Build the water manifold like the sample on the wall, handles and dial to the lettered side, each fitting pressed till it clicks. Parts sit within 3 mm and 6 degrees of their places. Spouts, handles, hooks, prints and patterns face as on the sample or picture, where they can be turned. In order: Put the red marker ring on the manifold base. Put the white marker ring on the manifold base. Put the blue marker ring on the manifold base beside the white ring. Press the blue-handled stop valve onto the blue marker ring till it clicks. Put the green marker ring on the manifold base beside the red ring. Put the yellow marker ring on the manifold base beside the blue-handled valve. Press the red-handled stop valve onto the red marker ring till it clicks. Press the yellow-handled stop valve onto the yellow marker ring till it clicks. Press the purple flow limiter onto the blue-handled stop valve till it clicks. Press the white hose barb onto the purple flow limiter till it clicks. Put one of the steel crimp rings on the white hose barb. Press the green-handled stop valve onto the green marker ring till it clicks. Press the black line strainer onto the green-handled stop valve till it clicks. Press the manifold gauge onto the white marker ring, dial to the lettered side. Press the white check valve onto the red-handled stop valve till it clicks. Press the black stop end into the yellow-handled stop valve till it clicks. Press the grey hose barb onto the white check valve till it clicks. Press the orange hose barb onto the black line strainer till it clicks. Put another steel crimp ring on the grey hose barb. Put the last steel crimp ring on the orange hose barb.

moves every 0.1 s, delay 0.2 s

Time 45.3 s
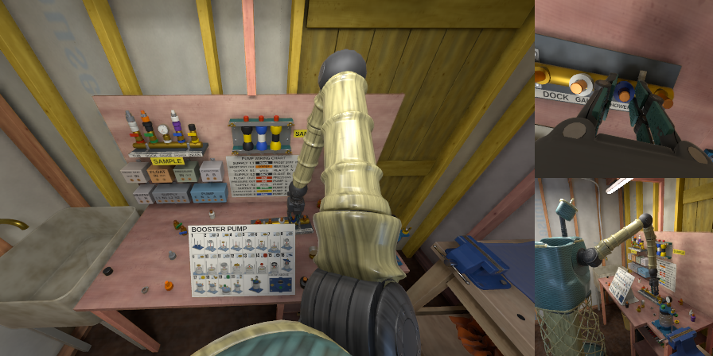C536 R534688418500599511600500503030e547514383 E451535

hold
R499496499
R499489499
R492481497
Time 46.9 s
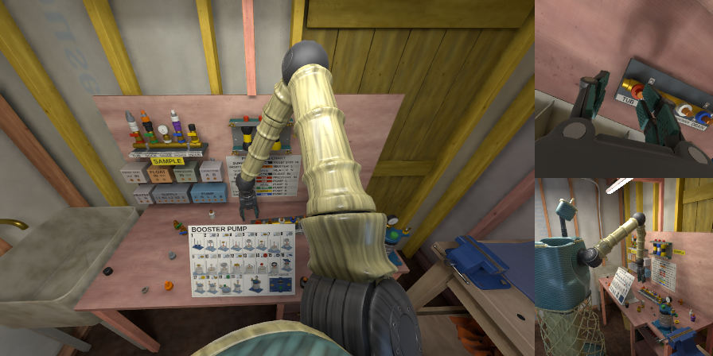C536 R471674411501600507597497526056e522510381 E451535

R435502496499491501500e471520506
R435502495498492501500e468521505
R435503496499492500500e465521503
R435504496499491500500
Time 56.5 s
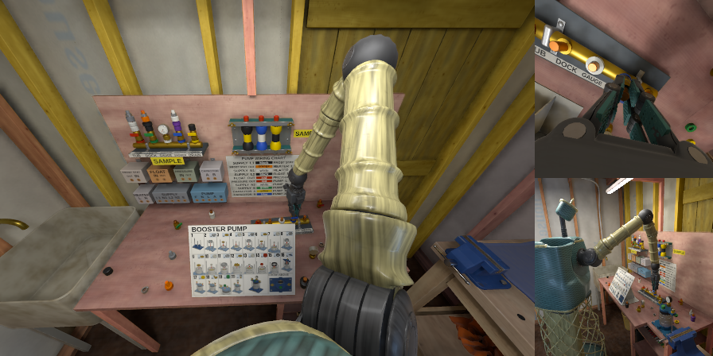C536 R533675418501600500593499537011e560507376 E451535

hold
hold
R498496498501500500540
R498496498501500500540
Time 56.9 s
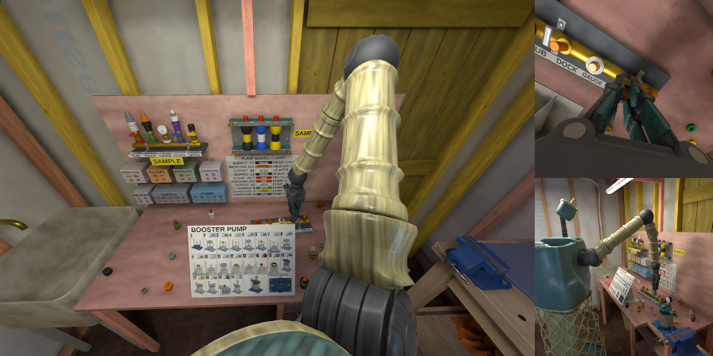C536 R533675418500600500593500537011e560507375 E451535

R498496499500500500540e509502499
R499499498500500500531e510504500
Re505504501
hold
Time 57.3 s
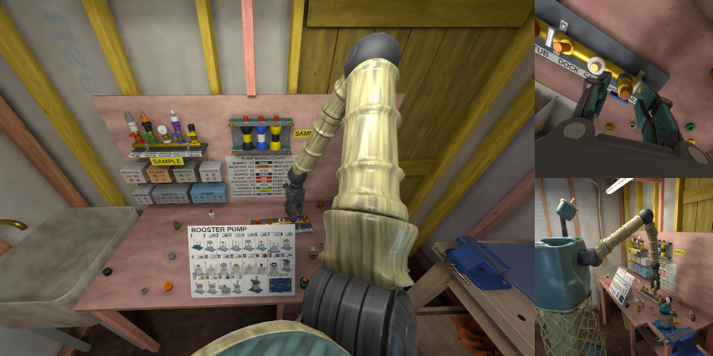C536 R533674418500600500593500537056e560506375 E451535

R501497501
R501489500
R499477494
R497464484
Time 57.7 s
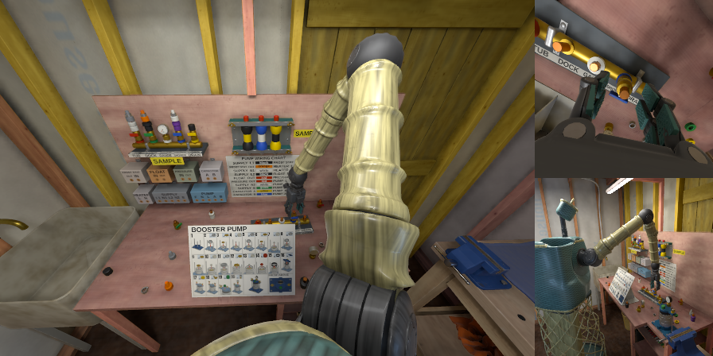C536 R533673418500600500593500537056e562507374 E451535

R495454473
R492448462e494455459
R492449458e481454457
R492456459e478460459
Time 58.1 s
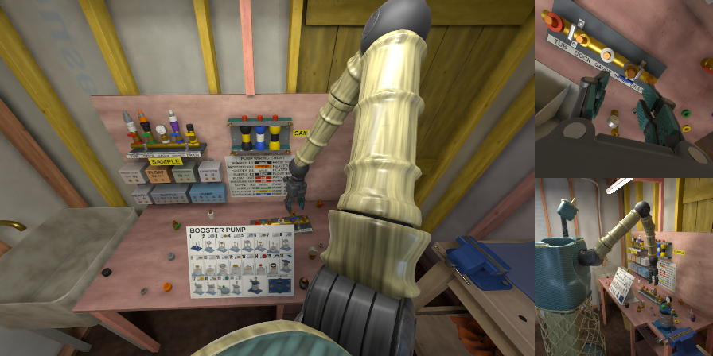C536 R531657408500600501593500537056e560494362 E451535

R493468467e486473470
R496483478e492486484
R500495490e496496495
R504502501498501501500e499500500
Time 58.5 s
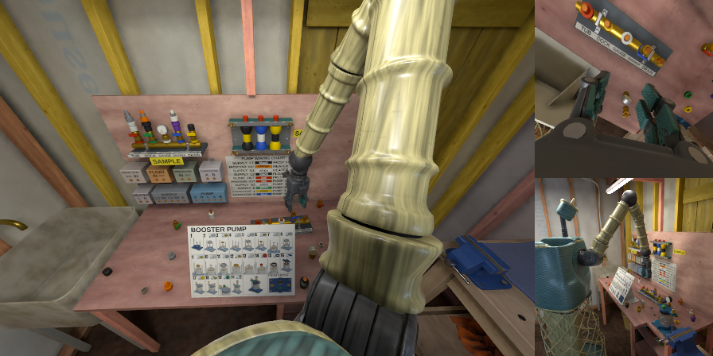C536 R529639394501600502593499537056e552475346 E451535

Re501501501
hold
hold
R496497495
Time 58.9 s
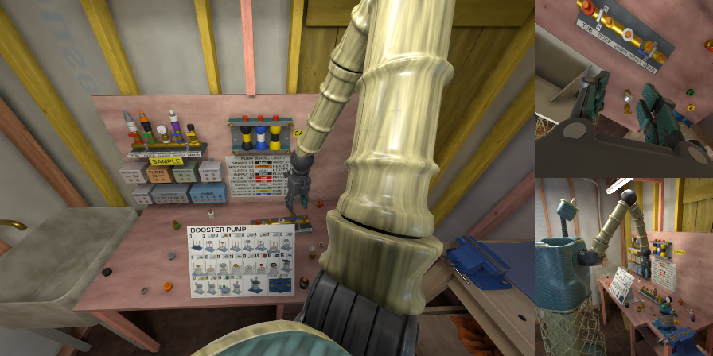C536 R530639393500600499593501536056e549473342 E451535

hold
R497499497
R499500498
R501501500
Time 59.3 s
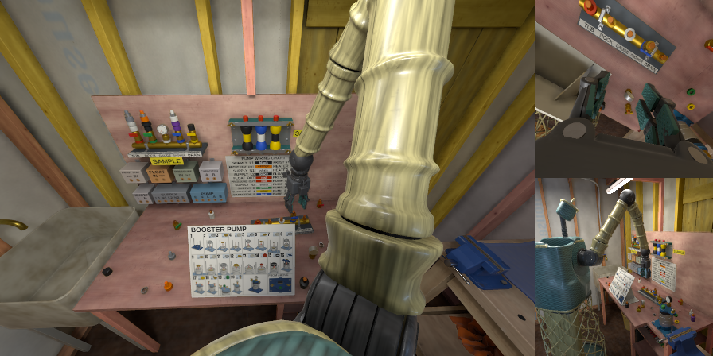C536 R529638392500600500593500536056e550473343 E451535

hold
hold
hold
hold
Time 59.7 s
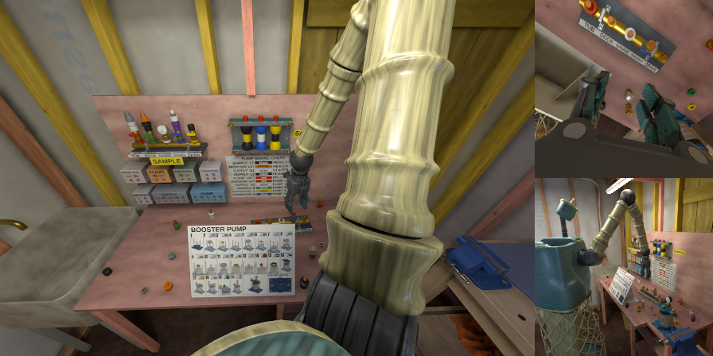C536 R529639392500600500593500536056e549473342 E451535

B500500496
R501501501 B500500486
B500500473
R502500499 B500500460
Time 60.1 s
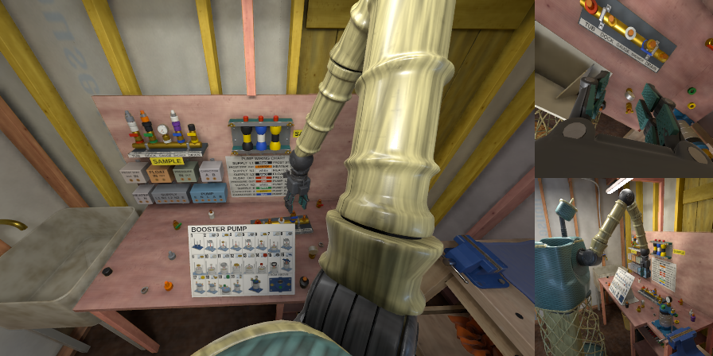C536 R529638392500600500593500536056e550473344 E451535

B500500449
B500500440
R501499500 B500500433
R501500500 B500500429
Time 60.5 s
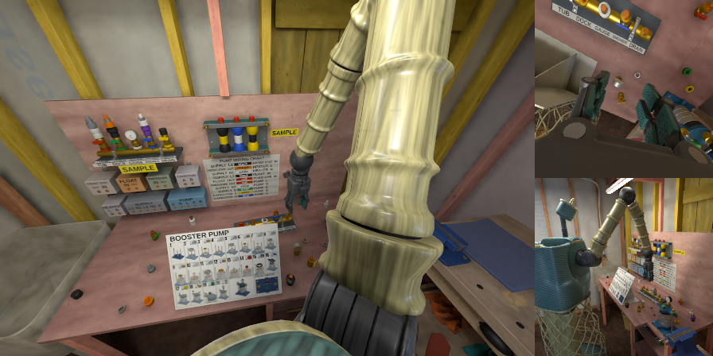C536 R530638392500600500593500536056e547473345 E451535

B500500427
B500500427
B500500430
B500500436
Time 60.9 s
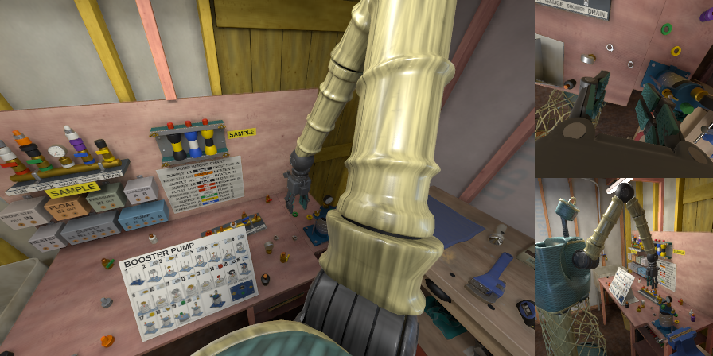C536 R530639392500600500593500536056e547473344 E451535

B500500445
B500500455
R498499499 B500500466
B500500479
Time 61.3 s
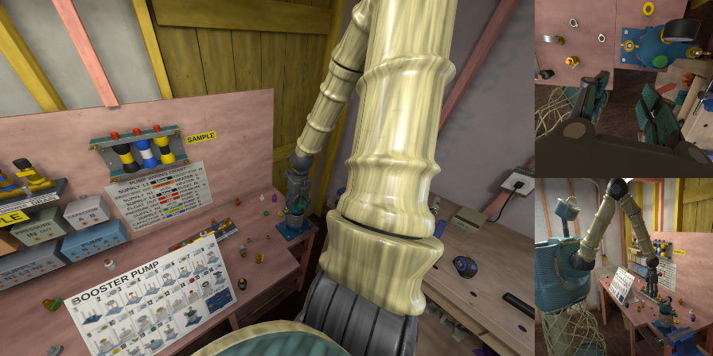C536 R530638392500600500593500536056e550473343 E451535

R498499500
R497500500
hold
hold
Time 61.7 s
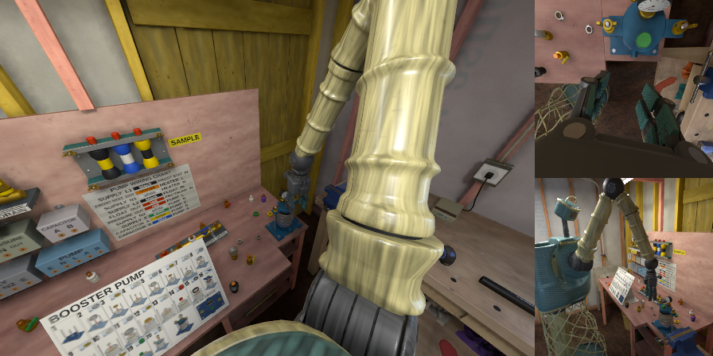C536 R529638392500600500593500536056e550473343 E451535

hold
R495498496500501500500
R486496494500503500500
R473493497500505500500
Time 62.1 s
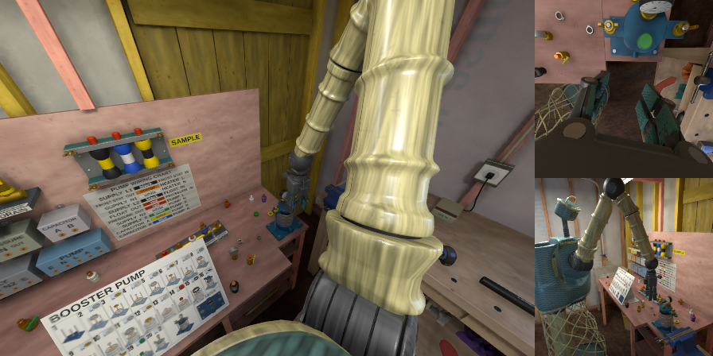C536 R529638392500600500593500536056e550473343 E451535

R461491504500506500500
R453495516500507500500
R450500527500508500500
R450506535500508500500
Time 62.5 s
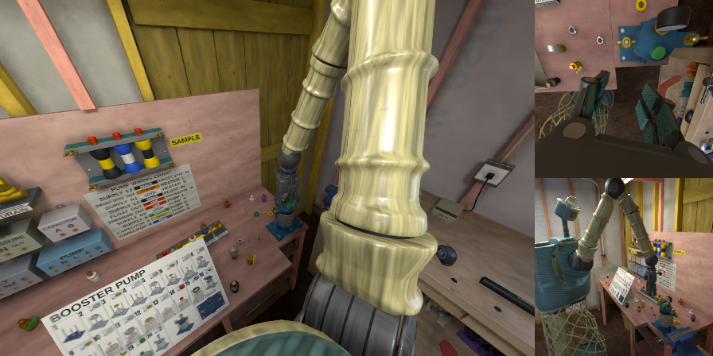C536 R518636392500600500596500530056e541471343 E451535

R454511539500508500500e468521527
R459518541501508501500
R463525542501508501500
R469532542501508501500
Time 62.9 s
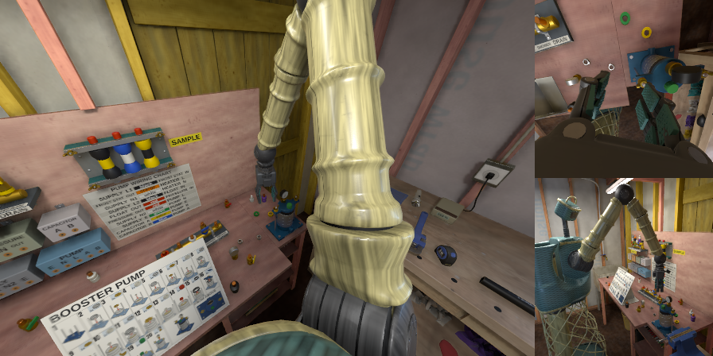C536 R494639408501600499599499516056e524477351 E451535

R474539540501508501500
R481545536501508501500
R488550533501508500500
R495553529501508500500
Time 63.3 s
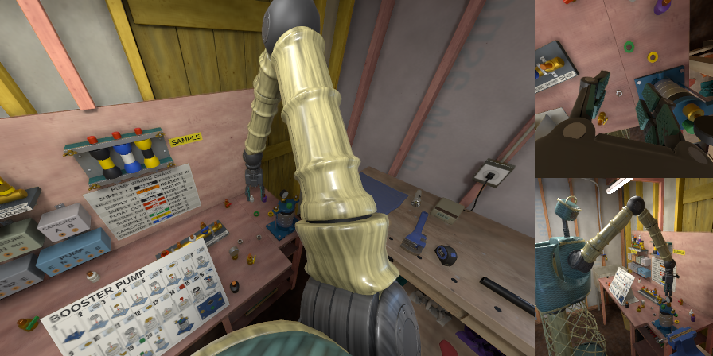C536 R481654425500600499600500504056e511492366 E451535

R499555524501508501500
R504551519501507501500
R506544513501507501500
R506531508502505500500
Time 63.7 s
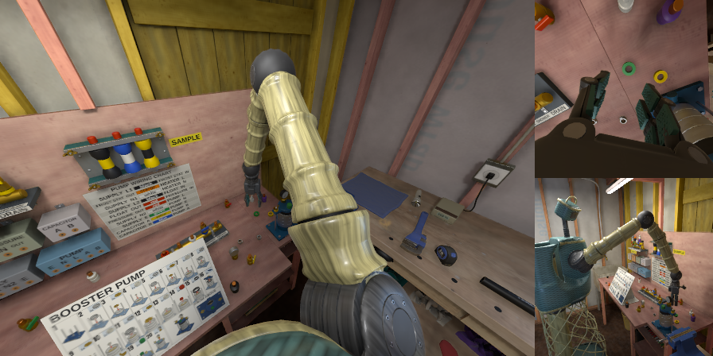C536 R478675436501600499600499493056e502514380 E451535

R505519504502503500500
R502508501501502500500
R501501500
hold
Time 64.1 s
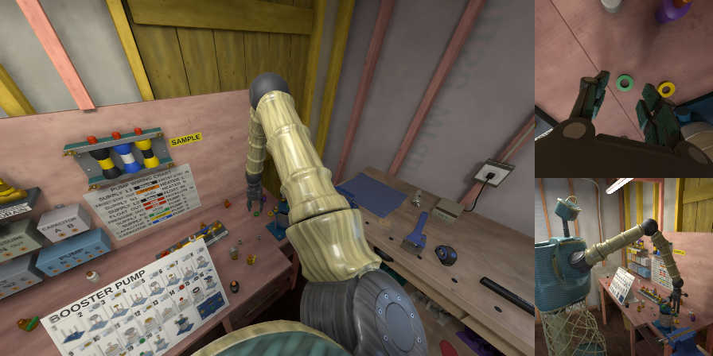C536 R480690440500600500599500485056e500526386 E451535

hold
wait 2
R501500500
R502500501
R503500502
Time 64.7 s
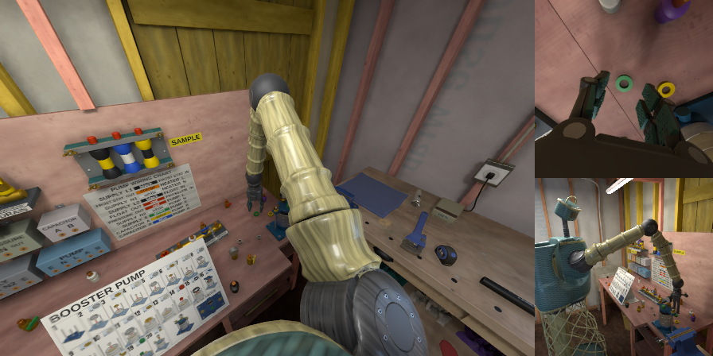C536 R480690441500600500599500484056e500527387 E451535

R503500502
hold
hold
hold
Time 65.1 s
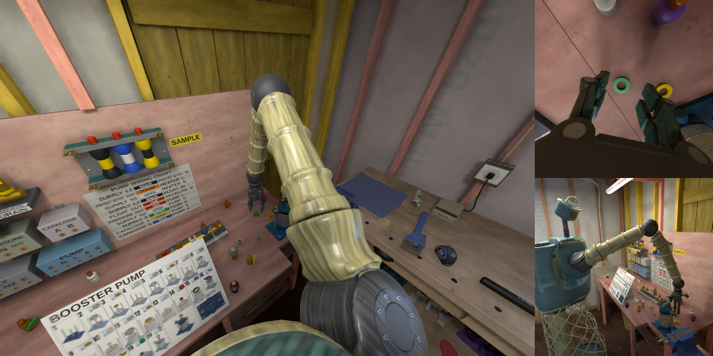C536 R481690442500600500599500484056e501527387 E451535

R497504498500514500500e495503500
R496509496500527500500
R497515497500520500500
R498519499
R500517500
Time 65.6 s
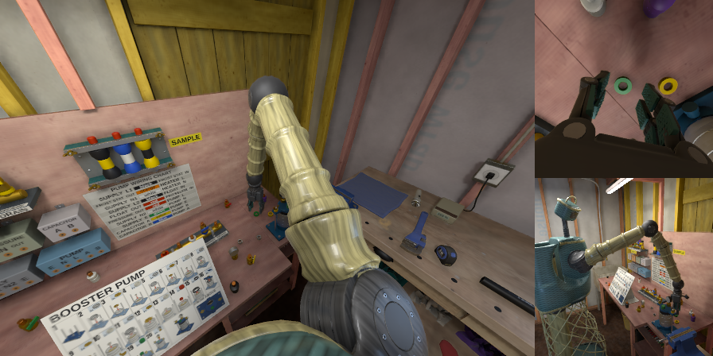C536 R480693441500600500594500465056e498529387 E451535

R500511500
R500505499
hold
hold
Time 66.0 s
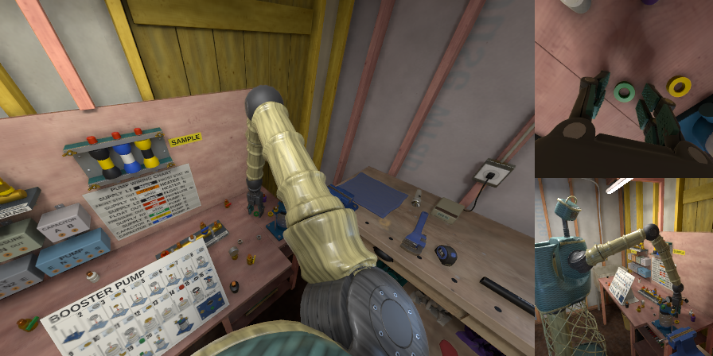C536 R480700441500600500591500459056e496535389 E451535

hold
R500499500500500500460
R500499499500500500460
R500499499500500500460
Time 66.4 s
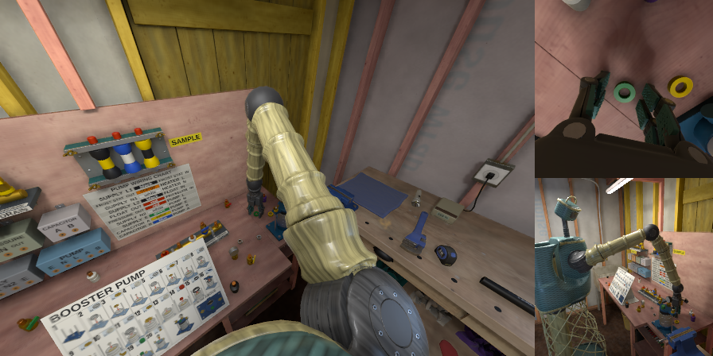C536 R480700441500600500591500459056e496535389 E451535

R500499499500500500467
R500499500
R499493499
R496486497
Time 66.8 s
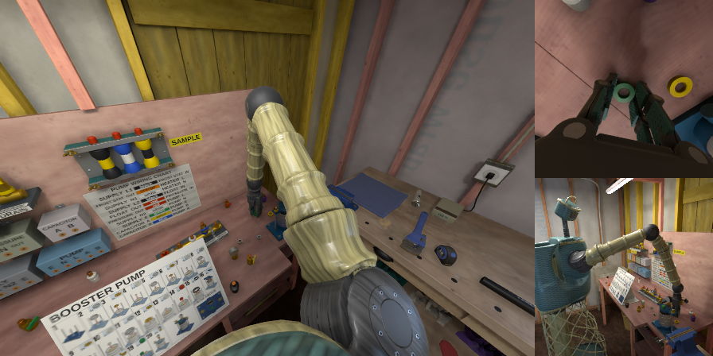C536 R480700441500600500591500459031e496535389 E451535

R485478488
R472473479
R462469472
R457468468
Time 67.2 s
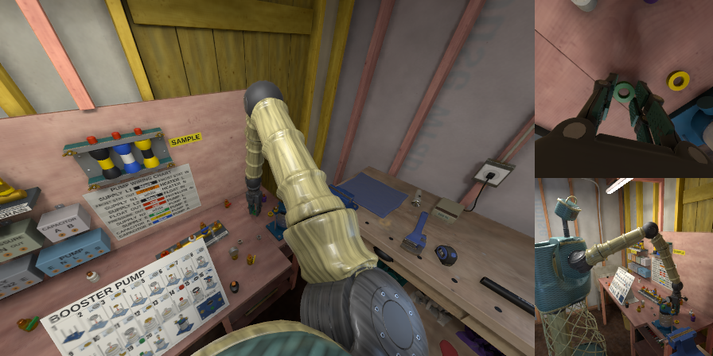C536 R479696440500600500591500459031e495530386 E451535

R455469467
R454471467500500500500
R454472467
R452473465
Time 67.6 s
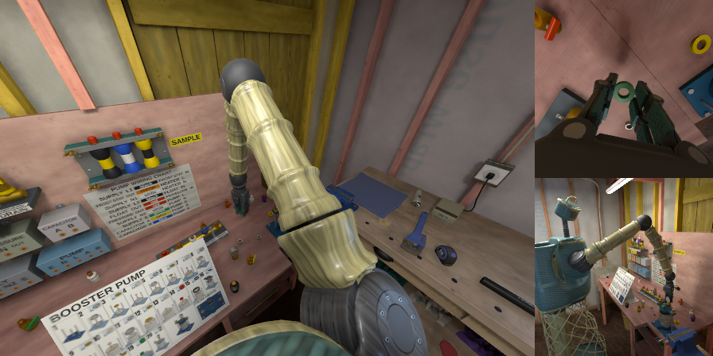C536 R460681425500600500591500459031e481517374 E451535

R451475465
R452477465e474484467
R451479464
R451482464
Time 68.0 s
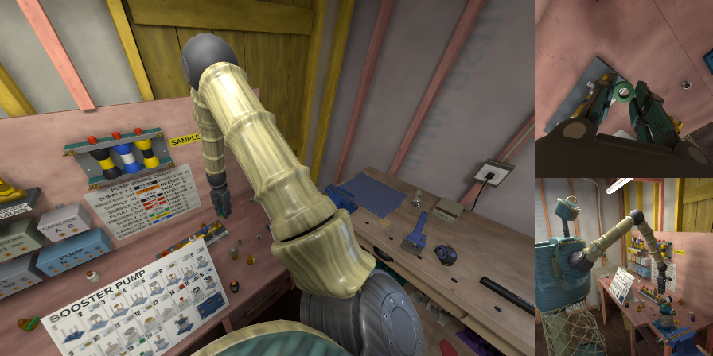C536 R441670412500600500591500459031e467507358 E451535

R450486463
R448490463
R449499464
R452510466
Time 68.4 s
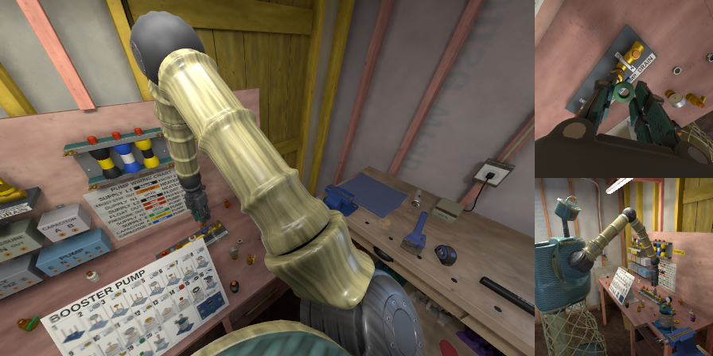C536 R417661394500600500591500459031e455502342 E451535

R464524473
R477534483
R488530492
R496519497
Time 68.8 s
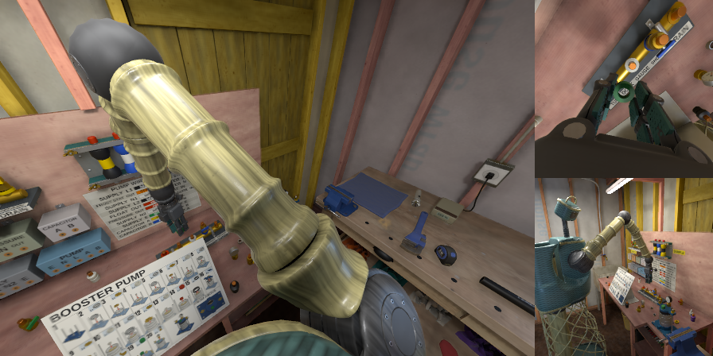C536 R397665379501600500591499460031e441507331 E451535

R500508499
hold
hold
hold
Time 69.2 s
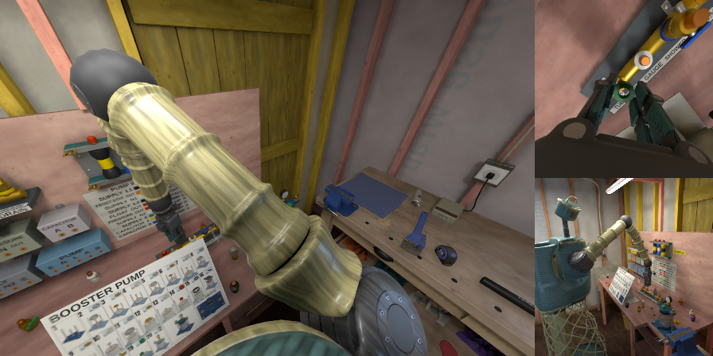C536 R393675377500600500591500459031e436514332 E451535

hold
hold
R501500500
R501500501
hold
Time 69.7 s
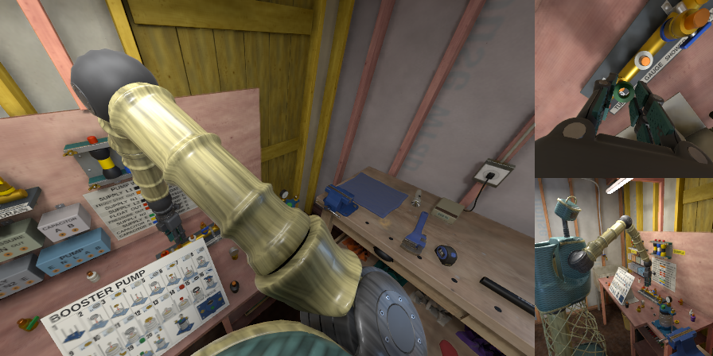C536 R393675377500600500591500459031e436514332 E451535

R500500500
hold
hold
R498501498
R496503497
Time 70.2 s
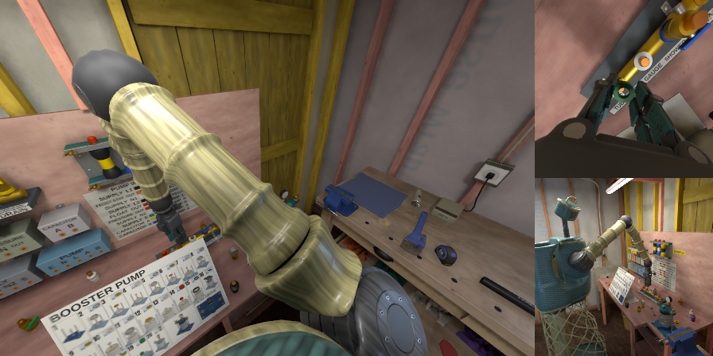C536 R393675377500600500591500459031e436514333 E451535

R495505496
R496507496
R498509498
R500509500
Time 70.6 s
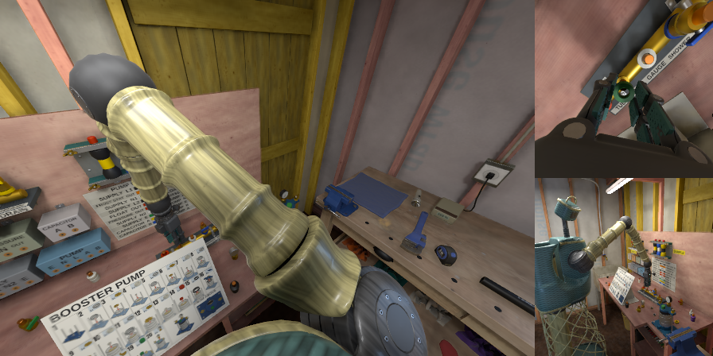C536 R392677376500600500591500460031e435516332 E451535

R500508500
R500508499
R500509499
R500510499
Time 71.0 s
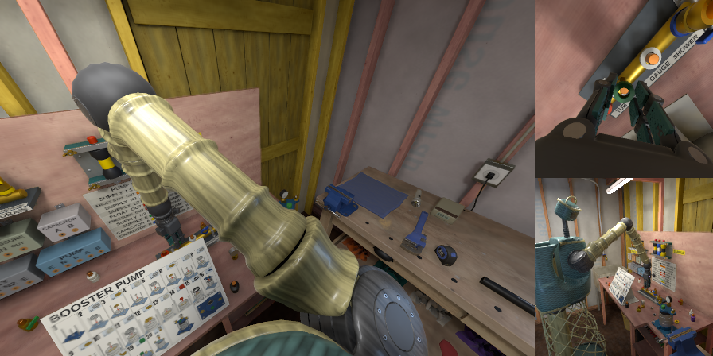C536 R391681375500600500591500460031e434519333 E451535

R500510500
R500509500
R500508499
R500506499
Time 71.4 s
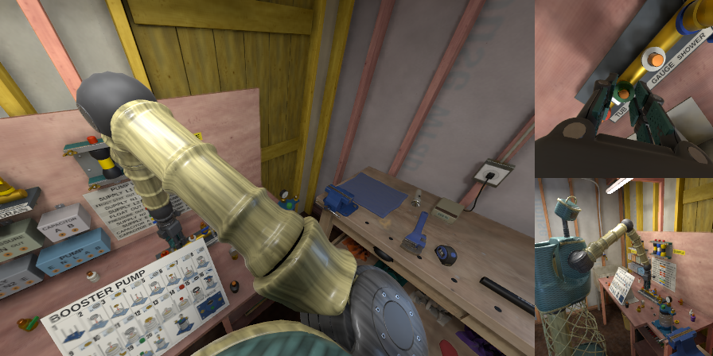C536 R392685375500600500591500459030e432522334 E451535

hold
hold
hold
hold
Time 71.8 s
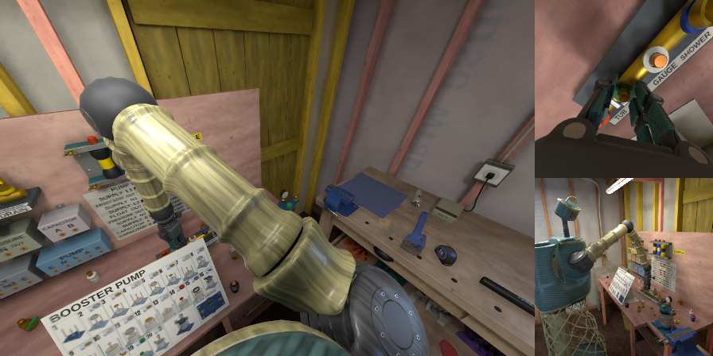C536 R392687375500600500591500459030e432524334 E451535

R500501500500500500525
hold
R500500500
hold
R500495500
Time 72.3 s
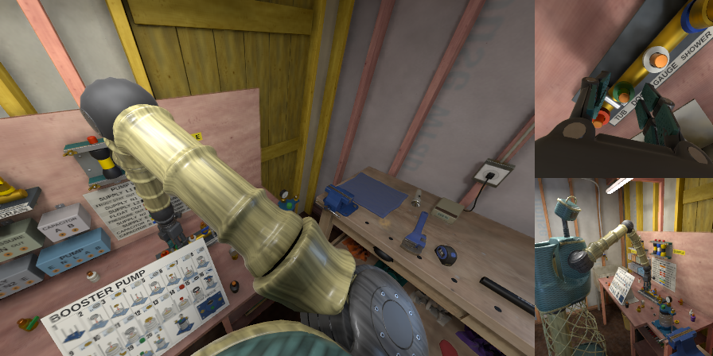C536 R392687375500600500591500459056e432524335 E451535

R500489500
R502478501
R506464503500501500500e515471495
R518458510500506500500e522466498
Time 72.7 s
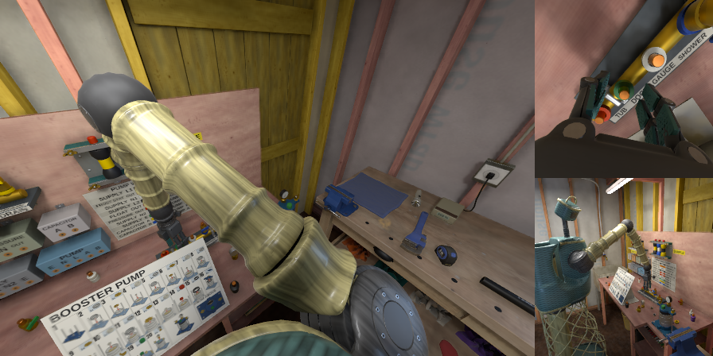C536 R392684376500600500591500460056e433522334 E451535

R534461519500513500500e526467502
R547471526500520499500e526473507
R553483531500527499500e524482512
R555494531500530500500e521491516
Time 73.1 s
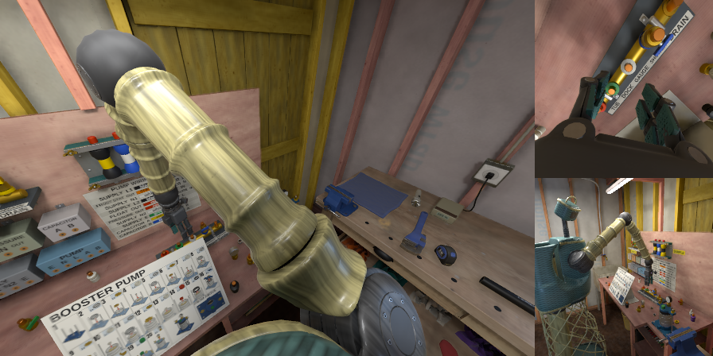C536 R403667382499600500585501447056e441509333 E451535

R555500531500530500500
R556504532500530499500
R556507532500530499500
R555510531500530499500
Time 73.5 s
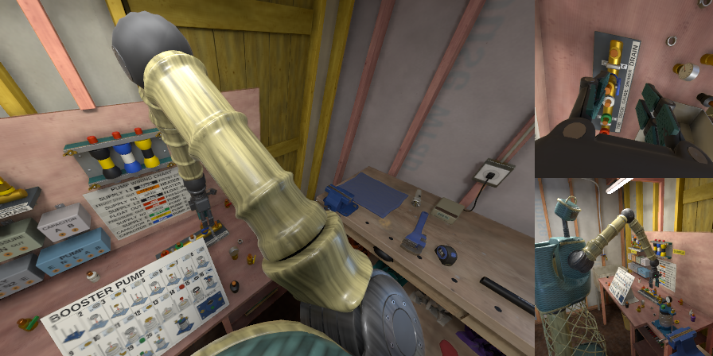C536 R427664396499600500553500415056e452503340 E451535

R555512531501530499500
R555514531501530499500
R554515531501530500500
R554517531501530500500
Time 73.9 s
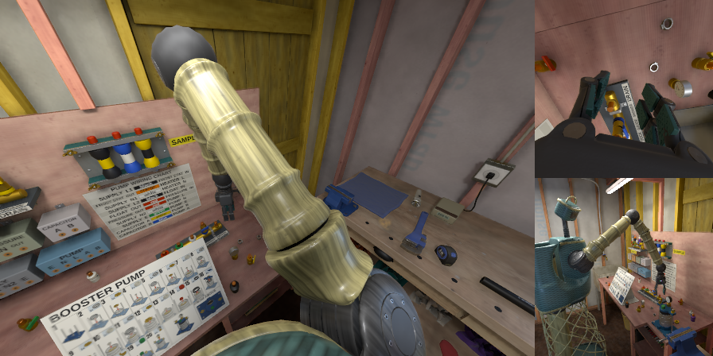C536 R452669410500600500509500400055e459506351 E451535

R554518531500530499500
R553519530500530499500
R552521529501529499500e521524529
R549522527501529500500e520525528
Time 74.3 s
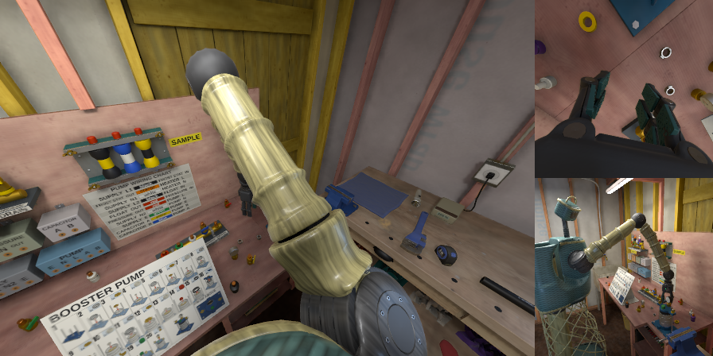C536 R476677424500600499463499407056e468514364 E451535

R543521524501528500500e514526523
R532518518501524499500e509523517
R519513510501516499500e505517511
R508507505501509500500e501509505
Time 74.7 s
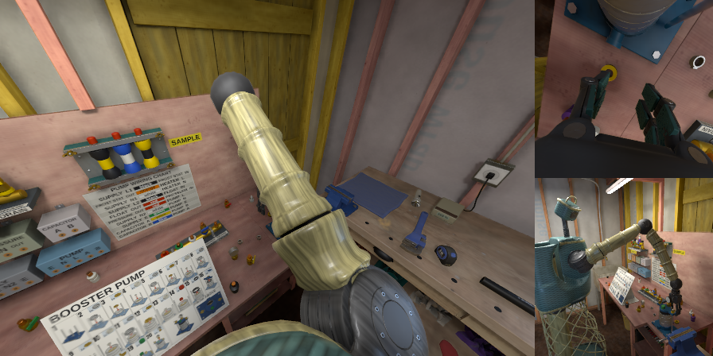C536 R496687436500600499427499432056e476525376 E451535

Re500504502
R501500499
R500499499
hold
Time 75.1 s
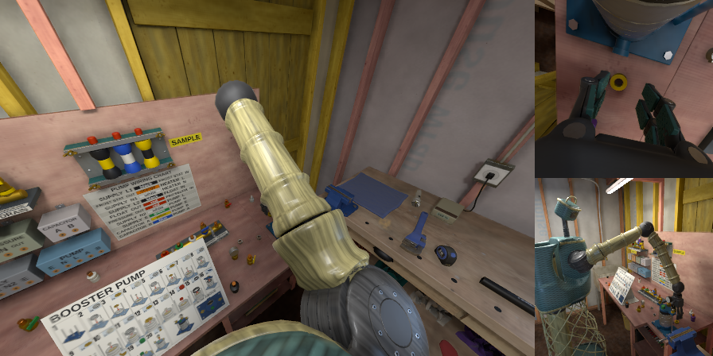C536 R500690439499600500419500441056e477531380 E451535

hold
R499499499
R498499498
hold
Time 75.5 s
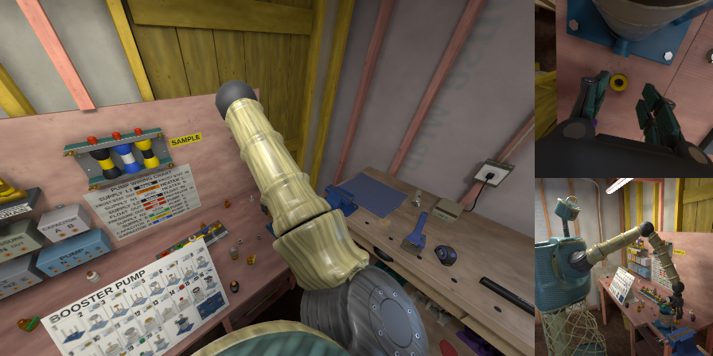C536 R500690438500600500419500441056e478530380 E451535

hold
hold
R504504503
R508509507500499500500
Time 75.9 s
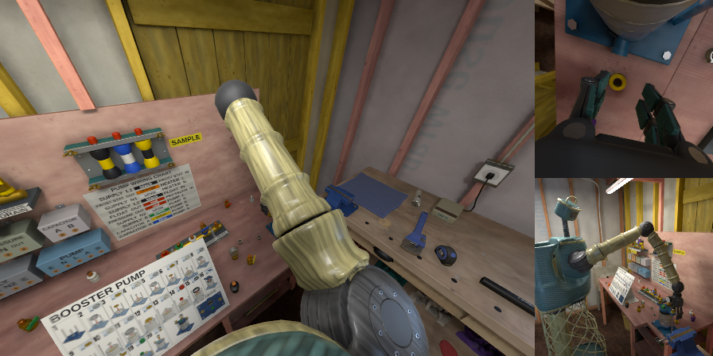C536 R500690438500600500419500441056e477530379 E451535

R506517505
R502521502
R500517500
R500511499
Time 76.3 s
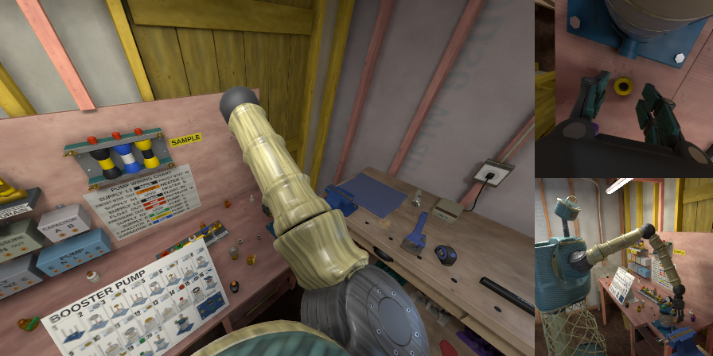C536 R502696440500600500420499440056e479534382 E451535

hold
R500500499
hold
hold
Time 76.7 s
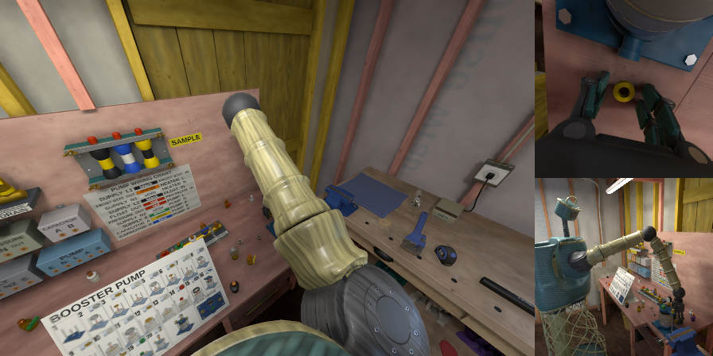C536 R502700440500600500420500440056e480539384 E451535

R500499499500500500460
R500499499500500500460
R500500500500500500460
R499500500500500500463
hold
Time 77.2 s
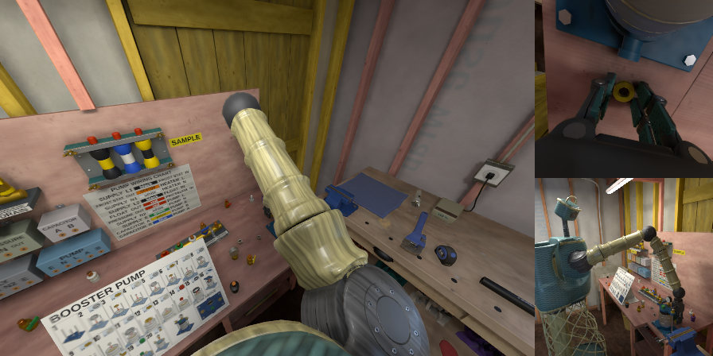C536 R502700440499600500420500440030e480538384 E451535

hold
R500496499
R498490499
R488484495500499500500
R472480488500497499500
